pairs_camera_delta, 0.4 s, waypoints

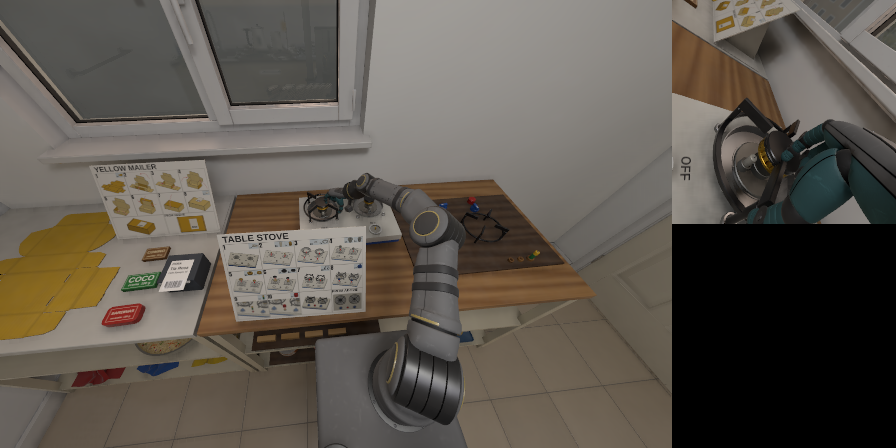R -13 -72 900, -15 57 81, -78 -57 26, 38, tips 13 4 104, 13 73 105, 5 37 60. Base. Head -6 49. Camera 755, 0 -66 -75

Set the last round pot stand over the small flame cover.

position x=+42 y=-21 z=-34 rotation rx=+0.0 ry=+4.5 rz=+5.1 grip=+3 thumb thumb_x=+0 thumb_y=-2 thumb_z=+0 index index_x=+0 index_y=+2 index_z=+0 middle middle_x=+0 middle_y=+0 middle_z=+2 | base forward=+0 left=+0 turn_left=+0.0
